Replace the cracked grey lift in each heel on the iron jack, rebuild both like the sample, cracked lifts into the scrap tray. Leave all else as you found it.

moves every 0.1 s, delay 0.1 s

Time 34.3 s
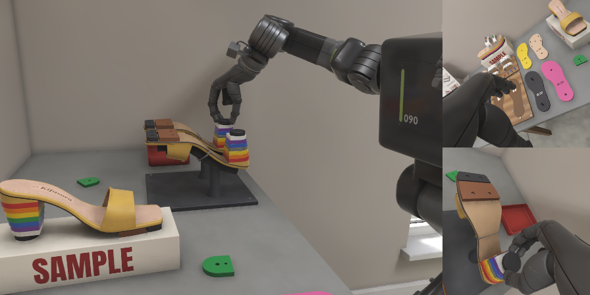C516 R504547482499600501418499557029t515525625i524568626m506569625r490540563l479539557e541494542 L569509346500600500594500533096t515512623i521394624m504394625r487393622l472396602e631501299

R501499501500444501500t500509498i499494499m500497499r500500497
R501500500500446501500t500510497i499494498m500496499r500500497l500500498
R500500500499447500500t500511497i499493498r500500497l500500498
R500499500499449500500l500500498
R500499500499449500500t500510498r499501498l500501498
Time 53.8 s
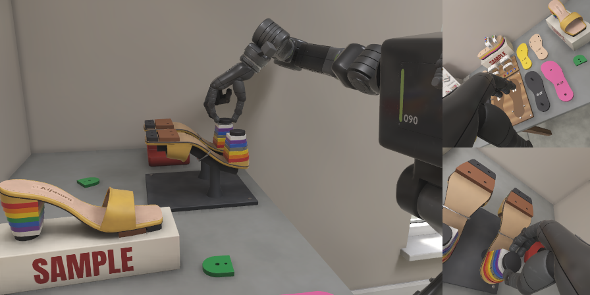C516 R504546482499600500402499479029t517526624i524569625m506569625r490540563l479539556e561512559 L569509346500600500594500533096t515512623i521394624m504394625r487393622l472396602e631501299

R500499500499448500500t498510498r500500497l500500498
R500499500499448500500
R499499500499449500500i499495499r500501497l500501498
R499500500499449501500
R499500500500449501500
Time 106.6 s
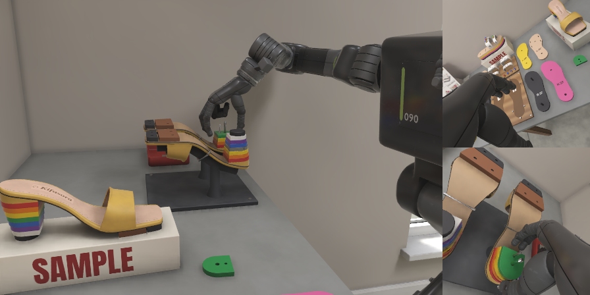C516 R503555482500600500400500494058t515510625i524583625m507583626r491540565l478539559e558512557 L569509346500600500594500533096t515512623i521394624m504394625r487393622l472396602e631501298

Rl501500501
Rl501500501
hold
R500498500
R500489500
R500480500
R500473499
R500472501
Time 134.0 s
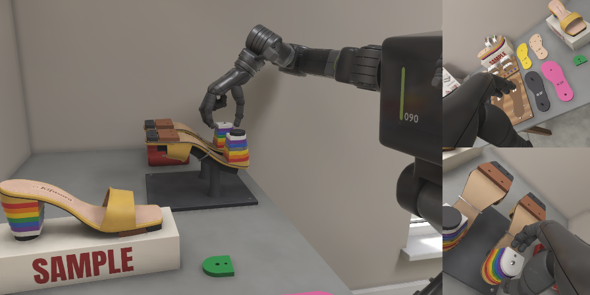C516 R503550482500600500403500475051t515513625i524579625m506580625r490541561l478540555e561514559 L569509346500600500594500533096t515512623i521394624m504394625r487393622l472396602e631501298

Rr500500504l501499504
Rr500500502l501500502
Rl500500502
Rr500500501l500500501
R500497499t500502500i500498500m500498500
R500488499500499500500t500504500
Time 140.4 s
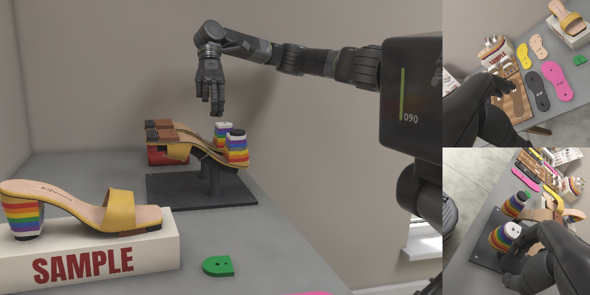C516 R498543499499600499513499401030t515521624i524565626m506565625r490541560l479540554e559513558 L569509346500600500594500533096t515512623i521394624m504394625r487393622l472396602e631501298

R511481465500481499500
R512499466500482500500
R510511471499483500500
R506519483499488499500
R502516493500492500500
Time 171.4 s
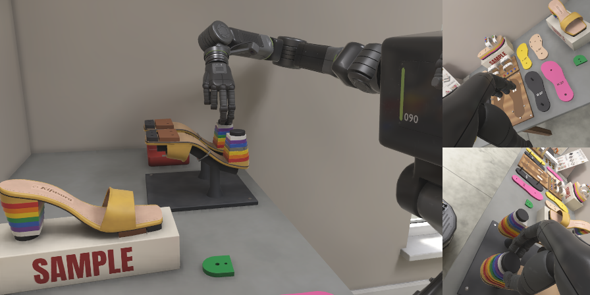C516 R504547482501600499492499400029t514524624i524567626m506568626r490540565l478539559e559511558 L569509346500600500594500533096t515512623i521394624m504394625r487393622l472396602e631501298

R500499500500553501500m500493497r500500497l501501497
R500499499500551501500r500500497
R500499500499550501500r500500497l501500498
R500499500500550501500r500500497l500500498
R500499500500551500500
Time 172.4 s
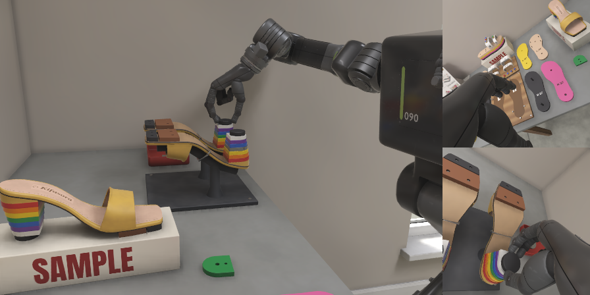C516 R504547482498600500403498526028t515525624i524567625m506567625r490541558l479540552e553504554 L569509346500600500594500533096t515512623i521394624m504394625r487393622l472396602e631501298

R500498499501549501500t501503500i500498500m500498500r499500500l500499500
R500499499500536500500t500499500i500501500m500501500r500499501l500499501
R500499500500508500500i500502500m500501500
R501499501500481500500t501498499m500501499e513506515
R501499501500459499500t501498500i500503500m500502500
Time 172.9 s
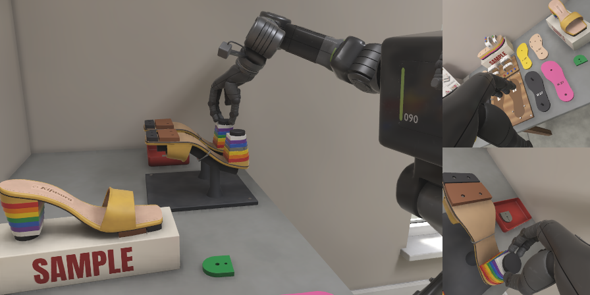C516 R504547482498600502430497571032t514522625i525569626m506569626r490541558l478540553e538492539 L569509346500600500594500533096t515512623i521394624m504394625r487393622l472396602e631501298

R501499501499448499500t500495500i500507500m500506500r500500501l501500501
R501500501499444500500t500496500m500506500r500500502l500500503
R501500501500446501500i499504500r500498503l500500503
R500499500500447501500r500500505l500500503
R499499500499449500500l500500503
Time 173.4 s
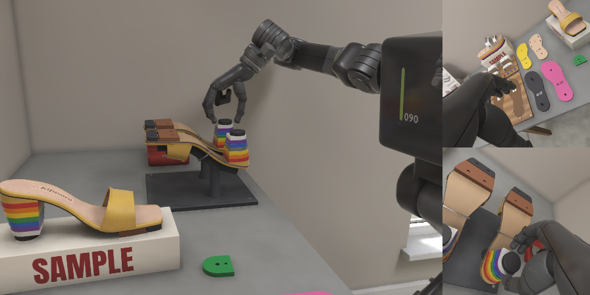C516 R504547482498600501402499480043t515518624i524576626m506576626r491539562l478540556e560511559 L569509346500600500594500533096t515512623i521394624m504394625r487393622l472396602e631501298

R499499500499448500500r500501503
R499499500499450500500r500500502
R499499500499451500500l501499502
R500499500499451500500
R500499500499450500500
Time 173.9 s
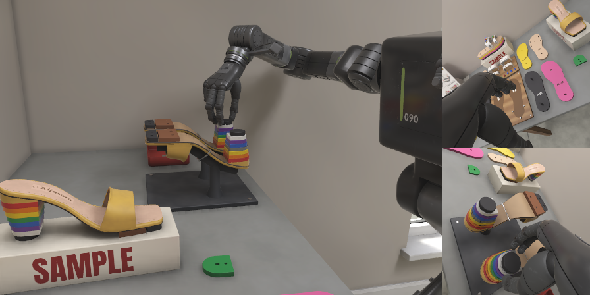C516 R504547482500600499455499411043t515518624i524576626m506576626r491540565l479539560e564515561 L569509346500600500594500533096t515512623i521394624m504394625r487393622l472396602e631501298

R499499500500447500500r499500501e474478487
R499500499500444501500t500501500i500497500m500498500e466470481 Le502498501
R500499499499449501500t500505500i500494500m500495500
R500499499499459500500i500494500m500495500
R500499499500474500500t500504500i500493500m500495500
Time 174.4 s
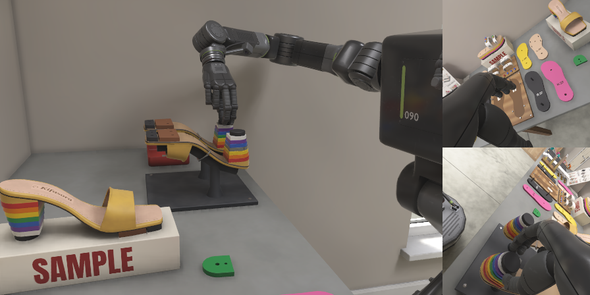C516 R504547482501600498540498408035t515521624i524570626m506572626r490540566l479539560e550504552 L569509346500600500594500533096t515512623i521394624m504394625r487393622l472396602e631501298

R500499499500489500500t500504500i500493500m500495500
Ri500498499m500495499
Rt500499500m500494500
Rt500501500i500495499m500499500
Rt501506499i499493499m500498499r500500499l500501499
R500500501500505500500t501511498i499492499m500496498r500500497l501500497
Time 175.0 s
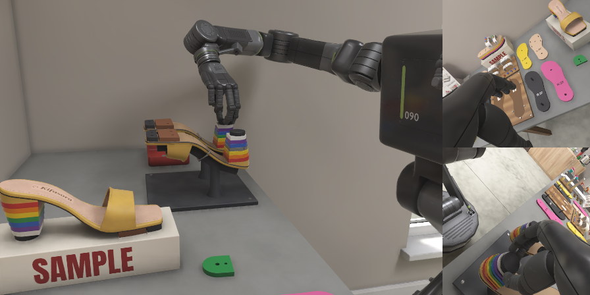C516 R504546482501600498548497413031t515522624i524568625m506567626r490540566l479539560e547503550 L569509346500600500594500533096t515512623i521394624m504394625r487393622l472396602e631501298

R500500501500518500500t501513497i499492498m500495498l501500497
R501499501501533500500i499491498r500500497l501500497
R501499501501547500500r500500497l501500497
R501500501500554500500
R501499500499554501500t503510498m500494498r500500497l500500498
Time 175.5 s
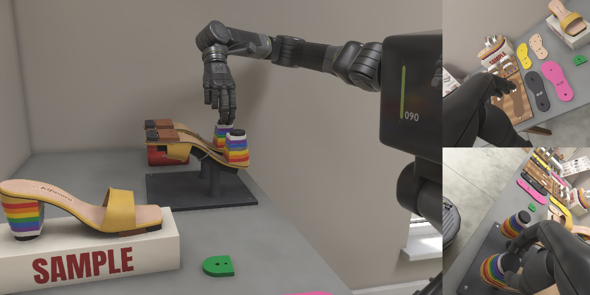C516 R504547482501600499498499400028t513524624i525567626m506567625r490540561l479539556e559511558 L569509346500600500594500533096t515512623i521394624m504394625r487393622l472396602e631501298

R501499500500552501500e525522511
R500499500500551500500r500501497l500500498
R500500500500551500500
R501499500500551500500t504511498r500501498l500501498
R501499499500551500500
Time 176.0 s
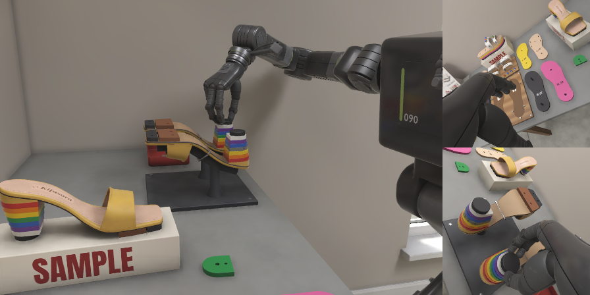C516 R504547482498600499419498441028t514524624i525567626m507567625r490540558l479539553e566516561 L569509346500600500594500533096t515512623i521394624m504394625r487393622l472396602e630501298

R501500499500552500500
R501499499500553500500r500501499l500501499
R501499499501554500500e457453470
R500500499501556499500
R500499500501555500500t502507499i499495499m500496499r500501500
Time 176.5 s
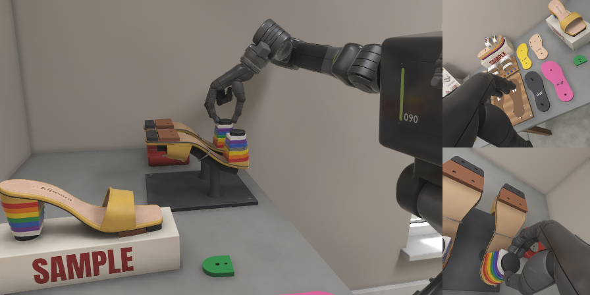C516 R504547482498600500404498530028t515524624i525566626m506567625r490541556l478541551e547499549 L569509346500600500594500533096t515512623i521394624m504394625r487393622l472396602e631501298

R501500499501547499500t500502500i500499500m500499500r500500501
R501499499501531499500t499500500i500501500m500501500r500499500
R501499499501503499500t500499500i500502500m500501500r500499500e497494496
R501500500501476499500t501498500i500503500m500502500e515507518
R501499501500456499500t501497500i500503500m500502500
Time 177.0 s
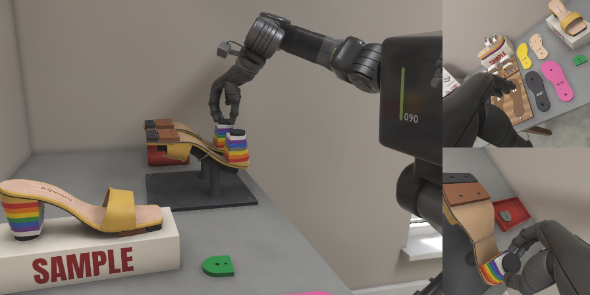C516 R504547482498600501428498570032t514522624i525568626m506569626r490541557l478541551e541493542 L569509346500600500594500533096t515512623i521394624m504394625r487393622l472396602e631501298

R501500501500447500500t501494500i500509500m500507500r500499502l500499501
R501499501500444501500t500496500r500501504l500499503
R501499501500446500500t500498500i499504500r500500505
R500499501500447500500i499500499m500501499l501499506
R499499500499449500500l501499504
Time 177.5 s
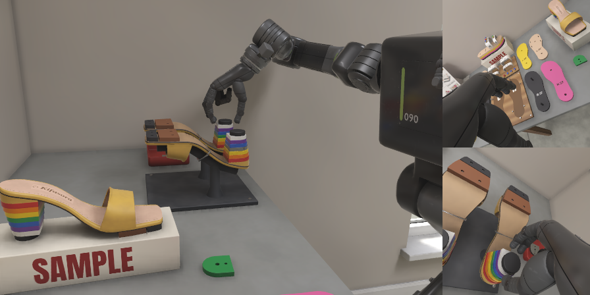C516 R504547482498600501401499485044t515517624i524576626m507576626r490541561l478540554e561512559 L569509346500600500594500533096t515512623i521394624m504394625r487393622l472396602e631501298

R500500500499450500500r500500502l501500504
R500500500499450500500l500500502
R499499500499450500500r500500502l500500502
R499499500499450500500r500500502
R499499499500449500500t500503500i500498500m500498500r500500502
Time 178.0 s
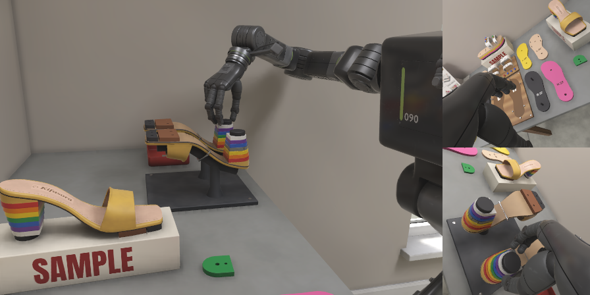C516 R504547482499600499442498418044t515517624i524576625m507576625r490541564l479539559e566516561 L569509346500600500594500533096t515512623i521394624m504394625r487393622l472396602e631501298

R500500499500446500500t500506500i500495500m500496500e471476486 Le500500501
R500499499500444500500m500496500
R499498499499451501500t500505500i500496500m500496500e469474479
R500500499499463500500t500504500i500496500m500496500
R500499500500491500500t500499500i500496500m500496500
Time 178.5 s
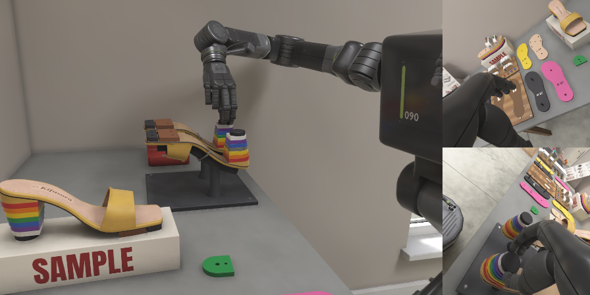C516 R504547482501600498536498407033t515523625i524570625m506571625r490541566l479539560e549504552 L569509346500600500594500533096t515512623i521394624m504394625r487393622l472396602e630501298

R501499500501520500500i499500500m500496500
R502499501501542501500t500499500i500501500m500496501
R501499501500553501500t500504499i500498500m499500500
R501499500499555501500t501508499i500496500m500498499r500500499l500500499
R500500500499553500500t501512498i499494499m500495498r500500497l501500497
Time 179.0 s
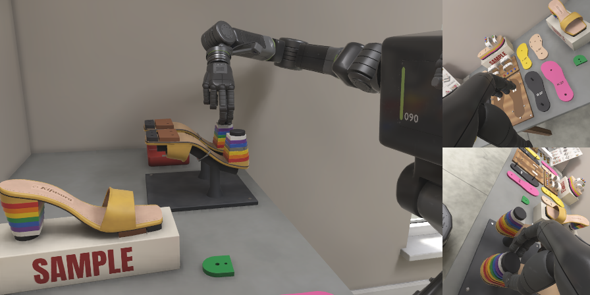C516 R504547482500600499495499400032t515523625i524569625m506569626r490541566l479539560e558510558 L569509346500600500594500533096t515512623i521394624m504394625r487393622l472396602e630501298

R500499499500550500500t501512498i499494499m500494498
R500499499500550500500i499493498m500493497r499500497l501501497
R500499499500549500500r499500497l501500497
R499499500500550500500t502511497m500493498l500500498
R499499500500551500500r500501497l500500498
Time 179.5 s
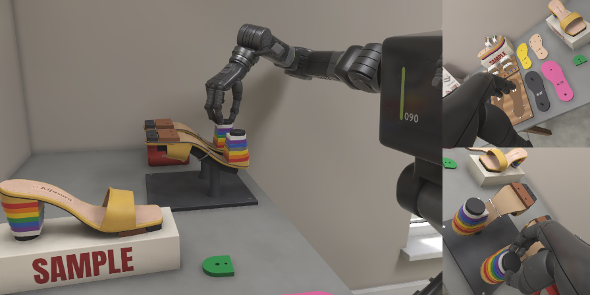C516 R504547482499600499418498443028t514525624i524568625m507569625r490541561l479540556e566516561 L569509346500600500594500533096t515512623i521394624m504394625r487393622l472396602e630501298

R500499499500553501500e467470482
R500499499500553501500t502512498r500501497l500501498e460460475
R499499500500555500500t503511498m499494498l500501498
R499499500500557500500t503512498r500501498l500501498e454457456
R500499499500551500500t503511498m499495499
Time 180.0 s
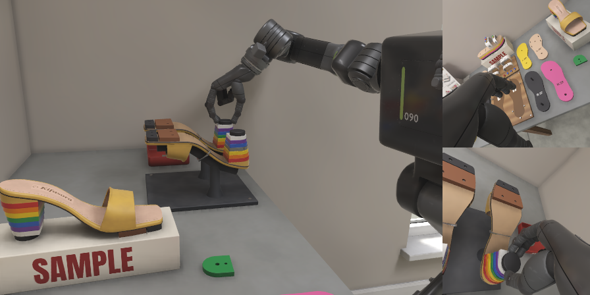C516 R504547482498600500409498541028t514525624i524567625m506568625r490542557l478541552e544496546 L569509346500600500594500533096t515512623i521394624m504394625r487393622l472396602e630501298

R500499500500541500500t503512498r500501499l500501499
R500499500500526500500t504512497m500494498
hold
hold
hold
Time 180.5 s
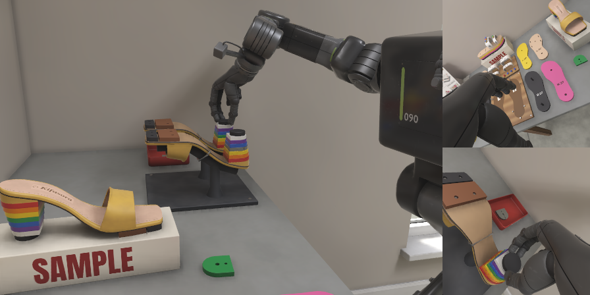C516 R504547482498600502440497580028t514525624i524567625m506569626r490543556l478542551e537491537 L569509346500600500594500533096t515512623i521394624m504394625r487393622l472396602e630501298

hold
Rt504510498i499495499m500495498
Rt502504499i499498499m500498499
Rt500499500i500501500m500501500
Rt500499500i500501500
Rt500498500i500502500m500502500
Rt500498500i500502500m500502500
Rt500496500i500505500m500505500
Rt501495500i500506500m500505500r500499504l500500503
Rl500499504
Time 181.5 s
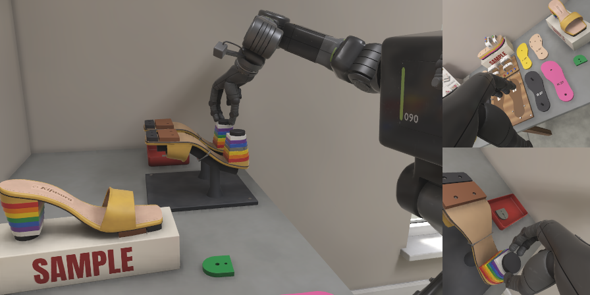C516 R504547482498600502440498580038t513520624i524572625m506574626r490542556l478542551e537491537 L569509346500600500594500533096t515512623i521394624m504394625r487393622l472396602e630501298

Rt501498500r500498507l501498506
hold
R500499501500489499500r500499505l500500502
R500499501500474499500r500500502l500500502
R501499501500459500500r500500502e528518532
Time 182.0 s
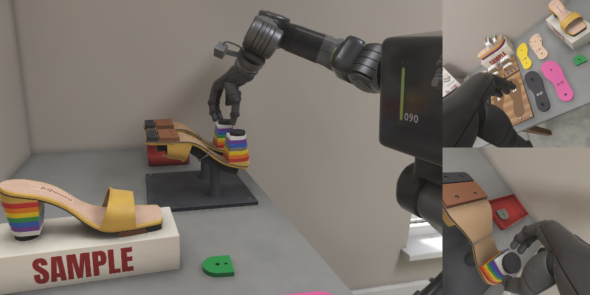C516 R504547482499600502432498573044t514518624i524576625m506576626r490540565l478540558e539493541 L569509346500600500594500533096t515512623i521394624m504394625r487393622l472396602e630501298

R501499501499449500500
R501499501499445500500
R501499501500445501500l501499501
R500500500500447501500
R500500500500448501500
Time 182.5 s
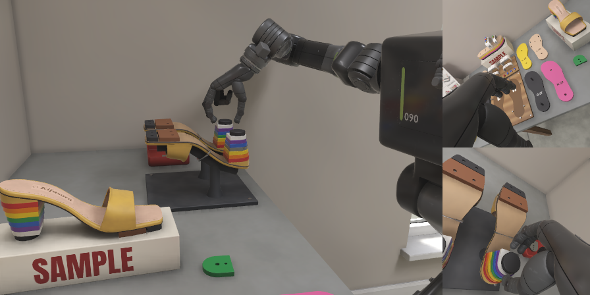C516 R504547482498600500400498492044t514517624i524576625m506576626r490540566l479539560e560511558 L569509346500600500594500533096t515512623i521394624m504394625r487393622l472396602e630502298

R499499500499449500500t501504500i499496500m500495500
R499499500499451500500t501505500m500494500
R499499500499452500500i500495500m500494500
R500500500499456500500t500504500i500496500m500494499
R500499500500463500500t500504500i500496500m500494500
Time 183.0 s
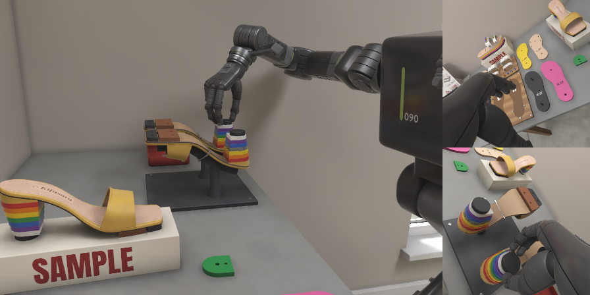C516 R504547482499600498443498418034t515522624i524571625m506570626r490540566l479539560e565516561 L569509346500600500594500533096t515512623i521394624m504394625r487393622l472396602e630501298

R500499499500489500500i500496500m500499500
R500499499500517500500t500499500i500498500
R501499500500537500500t500505499m500498499r500500499l500500499
R501499500500545501500t501510498i499498499m500495498r500500497l500500498
R500499500500549501500i499497499m500494498l501500497
